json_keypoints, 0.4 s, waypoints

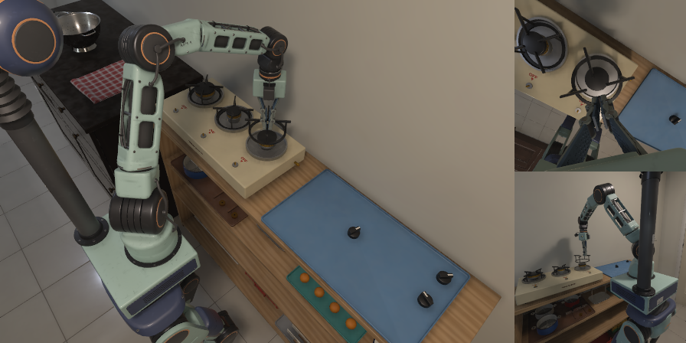R 527 99 219, -2 -1 -100, 71 -71 -1, 4. Base. Camera -72 -527 980, 43 49 -76, 75 -66 1
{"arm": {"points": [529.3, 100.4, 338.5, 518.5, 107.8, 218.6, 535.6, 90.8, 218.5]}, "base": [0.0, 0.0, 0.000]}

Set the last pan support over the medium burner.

{"arm": {"points": [530.5, 101.4, 332.5, 521.3, 107.9, 212.6, 535.4, 93.7, 212.4]}, "base": [-0.1, 0.1, 0.000]}
